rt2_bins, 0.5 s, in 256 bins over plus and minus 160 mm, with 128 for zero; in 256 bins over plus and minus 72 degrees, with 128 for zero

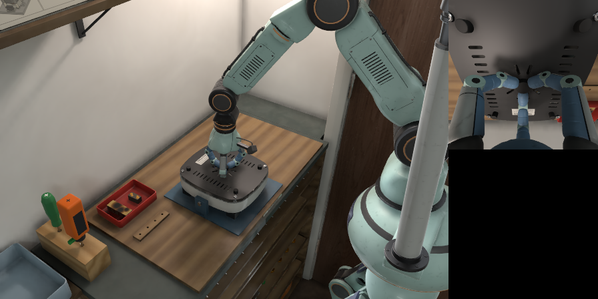R 440 142 101, 1 0 -100, 50 86 1, 18, tips 0 -17 131, 15 8 131, -15 9 132. Base. Camera -89 901 892, 45 -65 -61, -82 -57 0

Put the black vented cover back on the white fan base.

0 128 128 125 128 128 128 249 128 128 128 128 128 128 128 128 128 128 128 128
